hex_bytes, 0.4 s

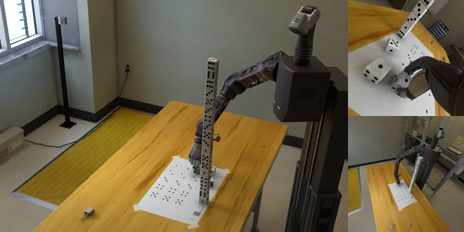R 146 1232 1791, 0 100 0, -38 0 -92, 33, tips 13 16 104, 20 61 106, 6 61 105, -8 34 51, -17 33 47. Base. Camera 1261, 1 47 88, 100 -2 0

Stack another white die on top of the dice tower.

8007FE7F1800800800C798008008008008008008008008007F47FE7E57FA8017E4800800800
